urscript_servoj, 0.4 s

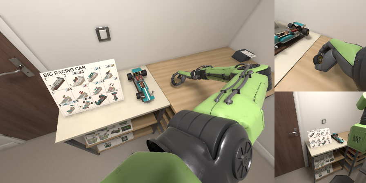R joints -43 84 59 39 108, 360 -616 64, 19 36 -91, 97 -23 11, 36, tips 15 20 124, 24 71 126, 6 72 125, -10 43 55. Torso joints 700. Base. Head -38 52. Camera 109 -47 649, 48 -38 -79, -61 -79 0
servoj([-0.7528, 1.4593, 1.0347, 0.6886, 1.8774])
rq_move(159)
set_thumb([0.015, 0.020, 0.124])
set_index([0.024, 0.071, 0.126])
set_middle([0.006, 0.072, 0.125])
set_ring([-0.010, 0.043, 0.055])
set_torso([0.700])
set_base([0.000, 0.000, 0.0000])
set_head([-0.6619, 0.9086])

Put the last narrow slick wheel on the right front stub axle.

servoj([-0.6787, 1.3764, 1.0943, 0.7844, 2.0556])
rq_move(199)
set_thumb([0.017, 0.051, 0.114])
set_index([0.021, 0.053, 0.121])
set_middle([0.005, 0.057, 0.120])
set_base([0.000, 0.000, -0.0001])
